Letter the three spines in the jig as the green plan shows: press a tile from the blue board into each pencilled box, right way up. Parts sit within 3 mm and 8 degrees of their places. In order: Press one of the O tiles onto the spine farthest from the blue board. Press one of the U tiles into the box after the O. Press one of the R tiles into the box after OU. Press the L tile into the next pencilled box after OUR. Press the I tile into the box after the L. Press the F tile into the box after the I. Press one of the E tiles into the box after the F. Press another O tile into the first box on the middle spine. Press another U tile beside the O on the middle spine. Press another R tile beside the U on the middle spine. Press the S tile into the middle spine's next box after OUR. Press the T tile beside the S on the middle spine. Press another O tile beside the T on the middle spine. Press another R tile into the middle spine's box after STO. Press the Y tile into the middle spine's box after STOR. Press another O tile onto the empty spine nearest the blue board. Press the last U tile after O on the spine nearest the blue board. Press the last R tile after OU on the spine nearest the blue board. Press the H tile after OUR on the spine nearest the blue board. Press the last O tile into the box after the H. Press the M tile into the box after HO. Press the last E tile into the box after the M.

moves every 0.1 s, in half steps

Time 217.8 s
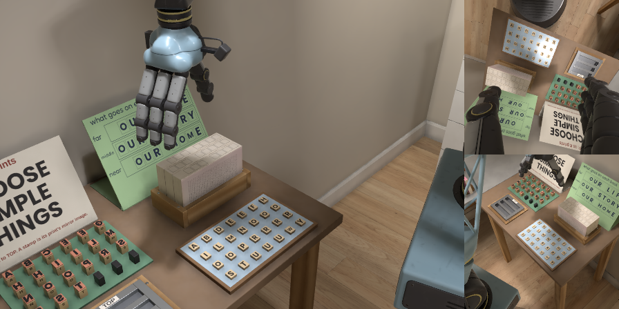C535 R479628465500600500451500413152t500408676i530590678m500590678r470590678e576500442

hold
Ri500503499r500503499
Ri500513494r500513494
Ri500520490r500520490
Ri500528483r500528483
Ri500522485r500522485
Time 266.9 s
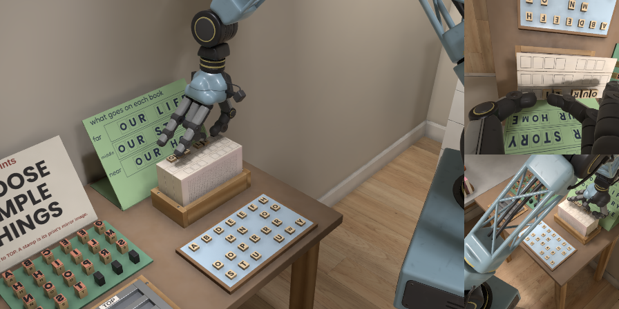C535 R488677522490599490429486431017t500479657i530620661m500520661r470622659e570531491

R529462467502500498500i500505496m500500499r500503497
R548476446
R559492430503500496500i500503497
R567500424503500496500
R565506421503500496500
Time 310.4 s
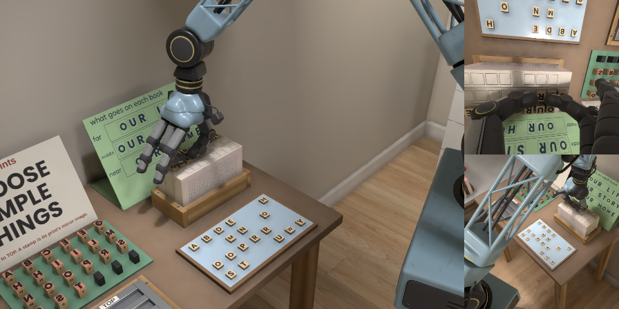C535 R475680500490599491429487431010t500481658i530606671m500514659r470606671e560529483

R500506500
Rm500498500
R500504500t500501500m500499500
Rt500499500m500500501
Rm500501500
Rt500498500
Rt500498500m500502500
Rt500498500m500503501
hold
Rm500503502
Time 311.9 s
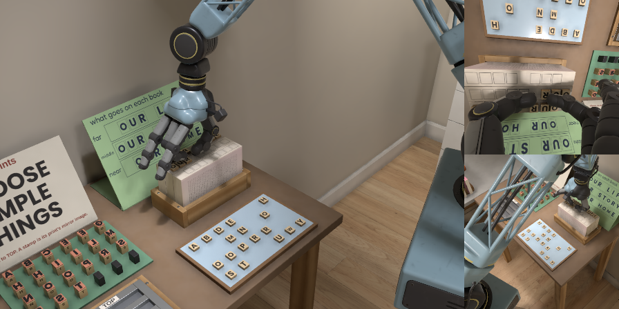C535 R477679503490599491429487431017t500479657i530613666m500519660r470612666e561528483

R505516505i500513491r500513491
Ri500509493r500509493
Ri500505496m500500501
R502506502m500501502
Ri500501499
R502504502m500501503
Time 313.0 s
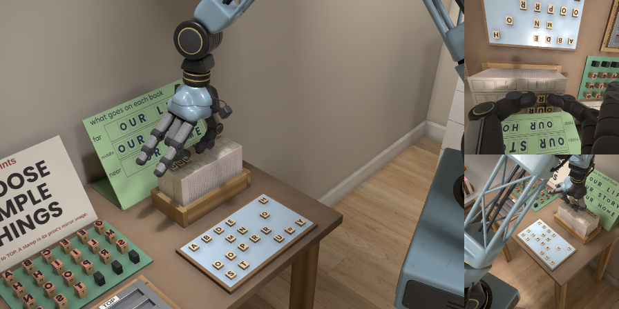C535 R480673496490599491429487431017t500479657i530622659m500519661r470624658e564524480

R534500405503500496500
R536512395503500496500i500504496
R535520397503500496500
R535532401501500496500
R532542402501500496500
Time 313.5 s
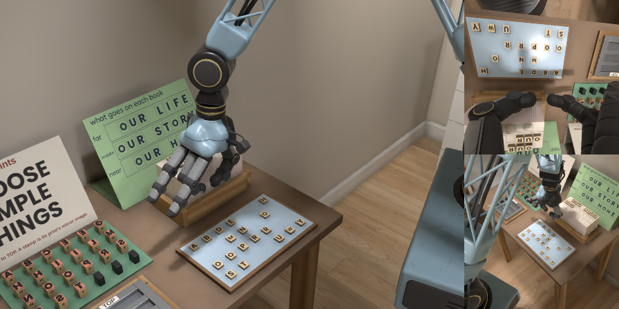C535 R490679468493600494428490431017t500479657i530622659m500519660r470625657e561516465

R533550407503500495500
R531550408
R531550408503500496500e449508451
R532550413503500496500e450514457
R526548424503498496500e448518457
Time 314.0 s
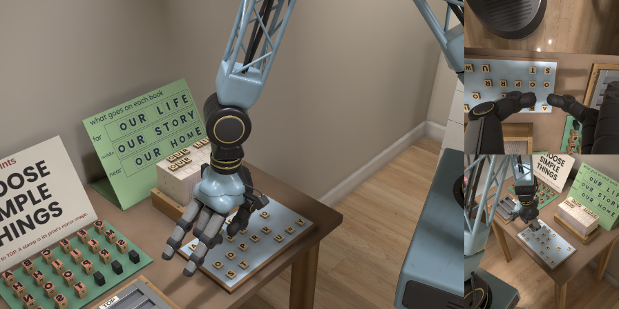C535 R498693443496600496428495431017t500479657i530622659m500519660r470625657e547518452

R520548441
R514542462502500498500
R506534481
R502522492
R500514498
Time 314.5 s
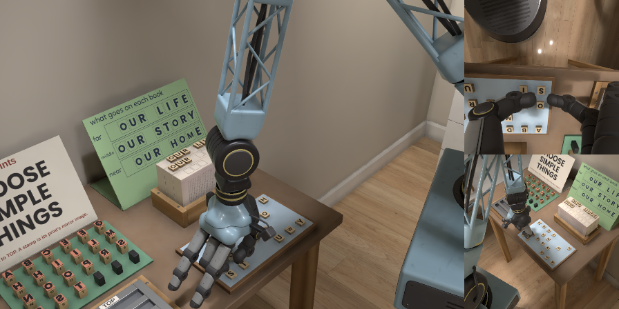C535 R500703436497600498428496430017t500479657i530622659m500519660r470625657e536523443

R502508502
R500504502
R500502500
hold
hold
hold
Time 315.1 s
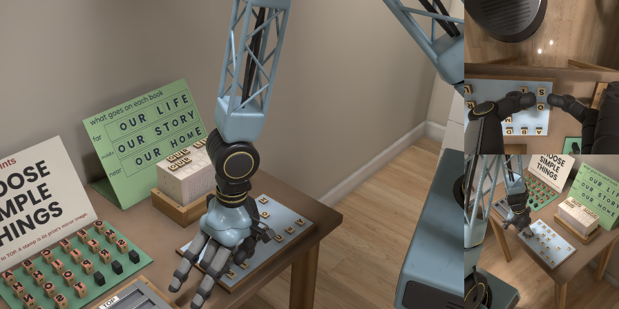C535 R500704436497600498428496430017t500479657i530622659m500519660r470625657e534524442

R498512500
R496524499
R498526500500500498500
R500520500t500501501i500503498m500498500
R500512500t500505501m500495500
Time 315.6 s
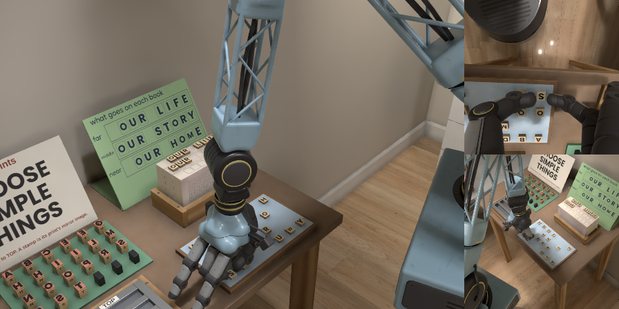C535 R500709436498600498428497430017t500479657i530623659m500519660r470625657e530527442

R500508500t500504501m500495500
Rt500504501m500495500
Rt500498501m500499500
Rt500499500i500498502m500497498r500498502
Rt500500499i500493506m500496497r500493506
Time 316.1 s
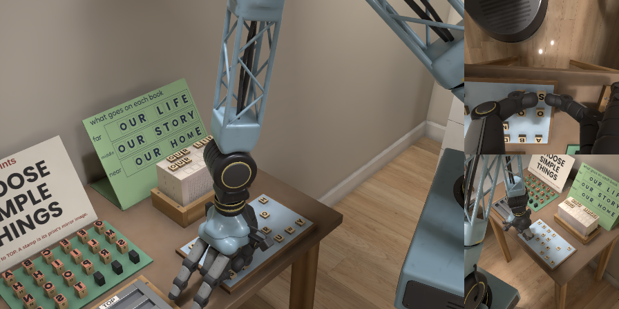C535 R500709436498600498428498430010t500482657i530624657m500515660r470625657e529528441

Rt500501500m500496498
Ri500492506r500492506
Ri500492506r500492506
Ri500492506r500492506
R502504500i500492505r500492505
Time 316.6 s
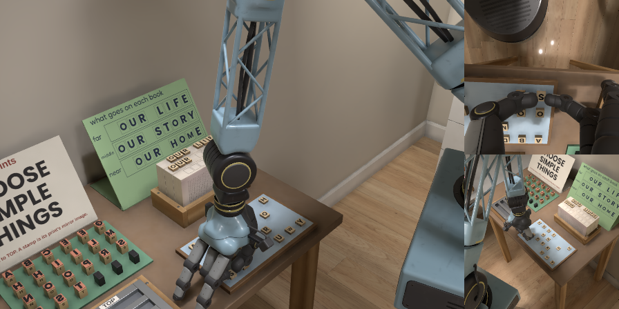C535 R500709436498600498428498430010t500481656i530613667m500515660r470613666e529528441

R502498500
R502486502i500496502r500496502
R498470512498500502500
R495454525t500503499i500498501m500497499r500498501
R488444549497500504500e561466543
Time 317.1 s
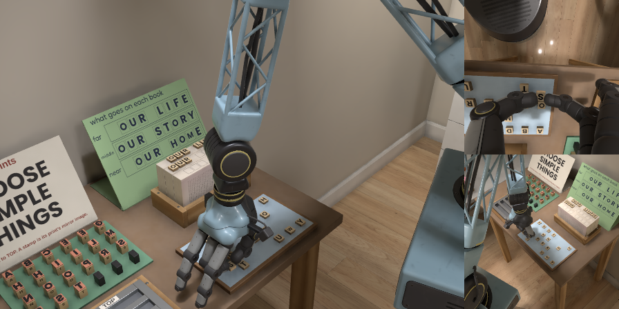C535 R499703439498600498428497430010t500481658i530606670m500514660r470606670e536524445

R484442568e561468541
R482444580498500502500e559474541
R479444583498500502500e558480545
R479444583496500501500e559484549
R478444585497500504500e558488547
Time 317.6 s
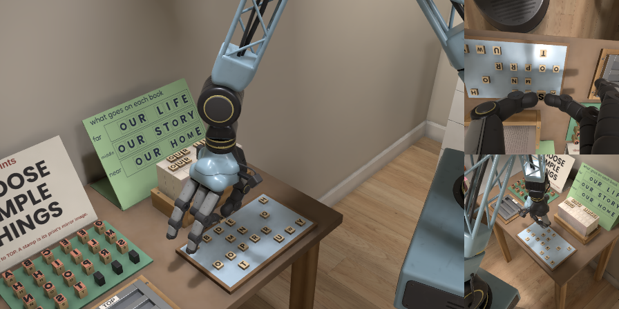C535 R494687460496600495429494430010t500482658i530605671m500514660r470605670e552516457

R480448586497500504500e554492544
R480450586
R480458590498502502500
R476468595497502504500
R476478599497500504500
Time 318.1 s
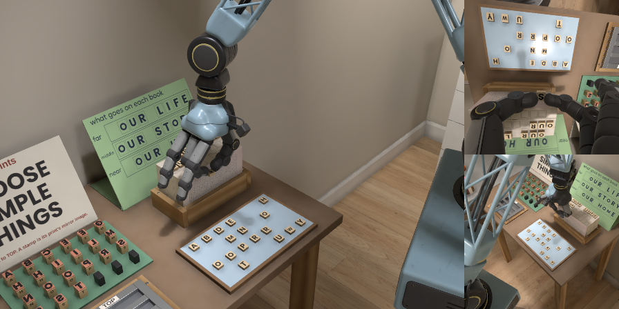C535 R489674484493600493429490431010t500482658i530605671m500514660r470605671e564516468

R476484597497500504500
R478492585
R483496572498500502500
R487502553
R491508535500500502500
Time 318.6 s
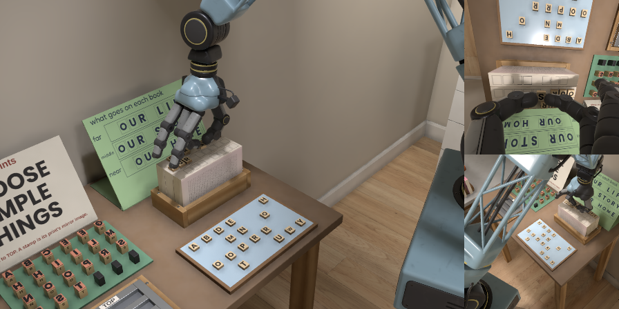C535 R484672505492599490429487431010t500482658i530605671m500514660r470605671e566523480

R492510517
R497510505
R500506502
R500502500
hold
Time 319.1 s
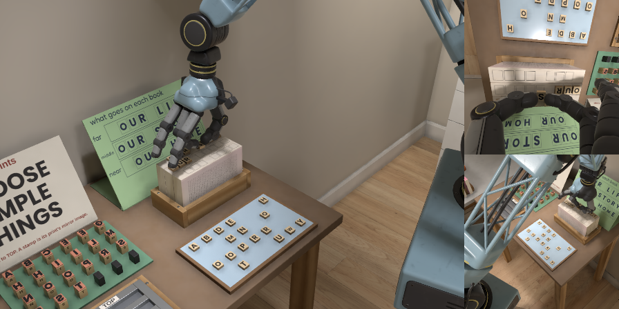C535 R483674508491599490429487431010t500482658i530605671m500514660r470605671e565525482

hold
R500512500
R500524500
R498526500
R500520498
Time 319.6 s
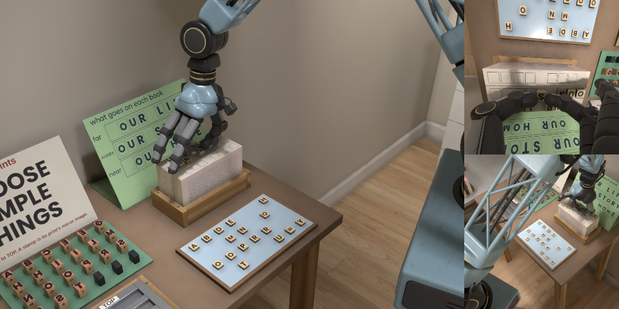C535 R482679508491599490429487431010t500482658i530605671m500514660r470605671e564527483

R500512498
R500508500
hold
Rt500502499m500498500
Rt500501500m500499500
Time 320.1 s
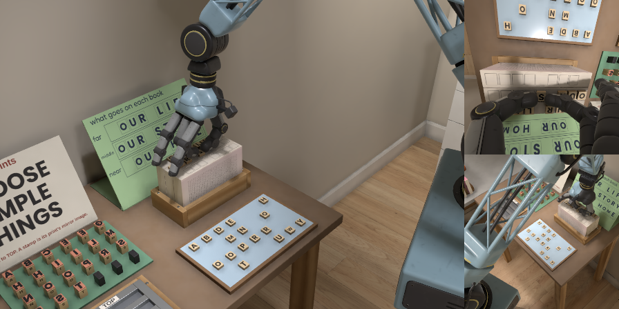C535 R483680508491599491429487431010t500482657i530605671m500515660r470605671e563528484

Rt500499500m500500501
Rm500501500
Rt500498500
Rt500498500m500502500
Rt500497500m500503500
hold
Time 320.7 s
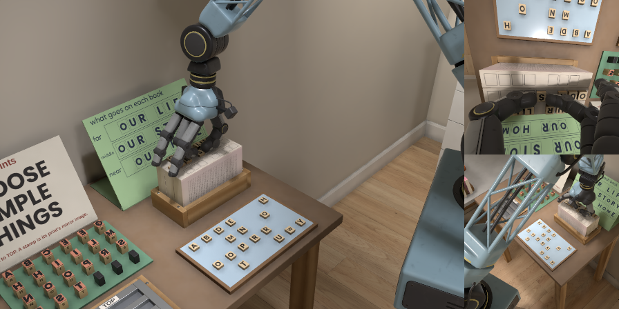C535 R483680508491599491429487431014t500479657i530605671m500517660r470605671e563528484

hold
R502492500t500498501
R502486502
R509490508t500500501i500507496r500507496
R515500515t500501500i500512492r500512492
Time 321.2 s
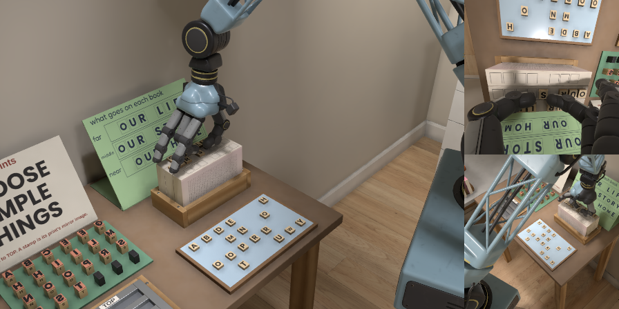C535 R484678509491599491429487431017t500478658i530609669m500518660r470609669e564527483

R512510511i500513491r500513491
R505516503i500511492r500512491
R500512500t500501500i500508494
Ri500505496r500505496
hold
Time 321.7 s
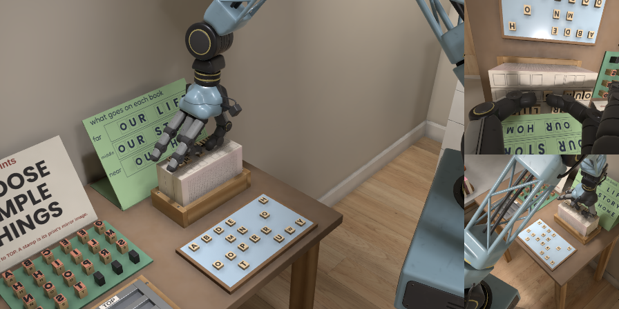C535 R485680510490599491429487431016t500479658i530623658m500518658r470623658e565528485

Rm500501503
R502504500
R502490500
R503476496t500499500m500502503
R509468477
R518468451i500501499m500500499
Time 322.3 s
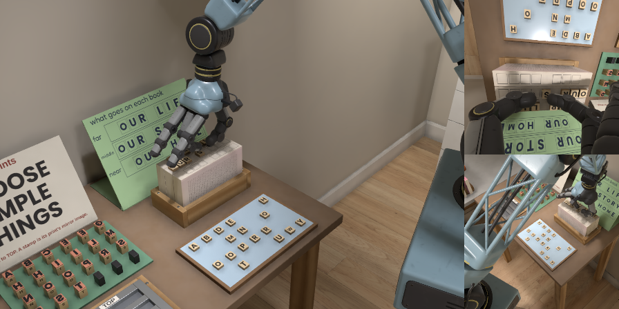C535 R486676508491599491429487431018t500479658i530624658m500520661r470624658e567525482

R526482424r500501499
R530500404502500498500
R533514397
R534520395501500496500
R533532399501500496500
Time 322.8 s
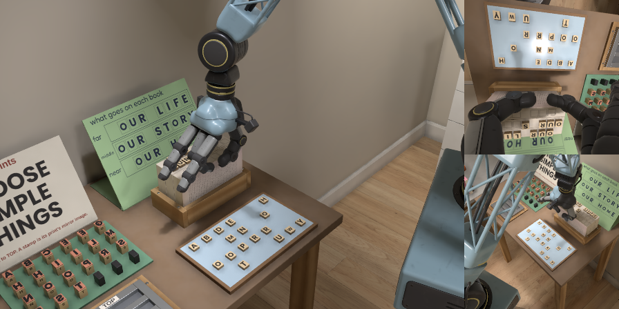C535 R494676483492599492429489431017t500478658i530624657m500519660r470625657e567515469

R530542402502500498500
R530548404502500498500
R531550406
R531552406501500496500
R531552410e439514457
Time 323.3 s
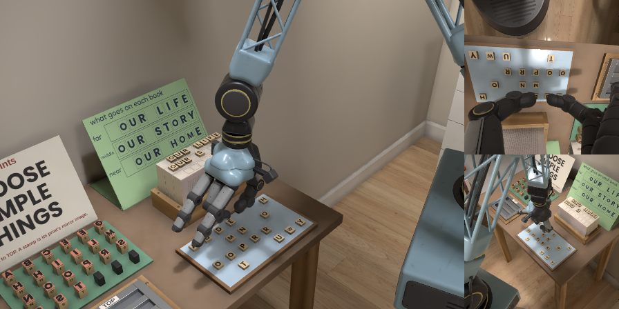C535 R502689457494600494428491431017t500478658i530624657m500519660r470625657e555515457

R524550423502500498500e439518459
R520548441502500498500
R512542464
R506532483
R503522495
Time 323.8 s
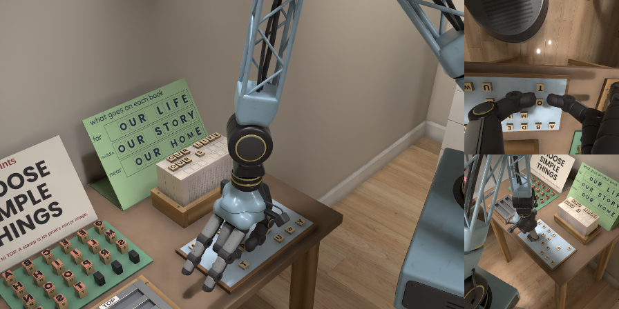C535 R507701443495600495428493431017t500478658i530624657m500519660r470625657e540521448

R500514498
R500508500
hold
hold
R500500500
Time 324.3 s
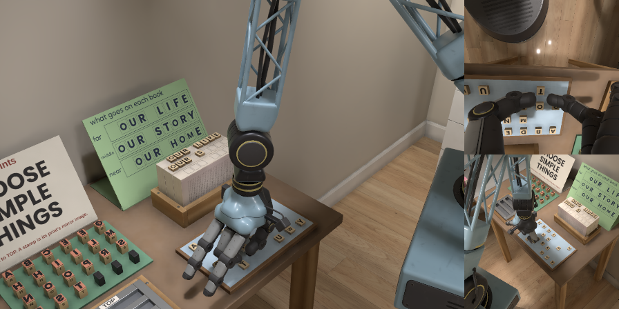C535 R507704443495600495428493431017t500478658i530624657m500519660r470625657e538522448

hold
hold
R500512500
R500526500
R498526500
R500518500t500502500m500498500
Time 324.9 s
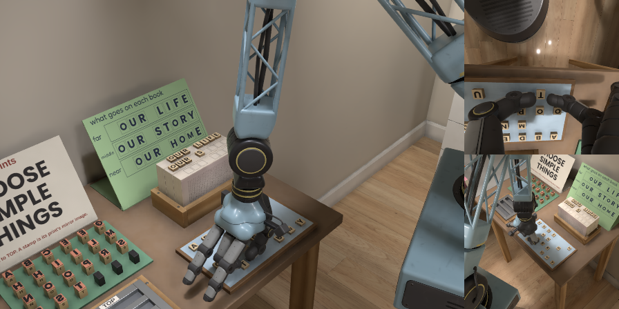C535 R506708443495600495428493431017t500478658i530624657m500519660r470625657e534526448

R502512500t500505500m500495500
R500508500
Rt500504500m500495500
Rt500499500m500499499
Rt500501499i500494505m500496498r500494505
